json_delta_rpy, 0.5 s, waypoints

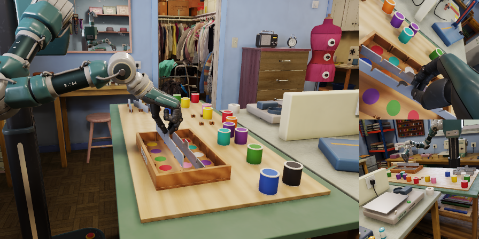R 327 -465 112, 11 1 -99, 99 -11 11, 0, tips 15 40 123, 23 53 125, 6 53 124, -10 42 56, -22 42 51. Base. Camera 45 -1166 369, 40 87 -29, 91 -41 1

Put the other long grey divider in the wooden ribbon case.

{"arm": {"position": {"x": -0.5, "y": 0.0, "z": -15.8}, "thumb": {"thumb_x": 0.0, "thumb_y": 8.0, "thumb_z": -2.0}, "index": {"index_x": -1.0, "index_y": -4.9, "index_z": -1.9}, "middle": {"middle_x": -0.7, "middle_y": -3.1, "middle_z": -2.0}, "ring": {"ring_x": -0.1, "ring_y": 0.6, "ring_z": -0.2}, "little": {"little_x": 0.7, "little_y": -0.8, "little_z": 0.8}}, "base": {"forward": 0.0, "left": -0.2, "turn_left": 0.0}}
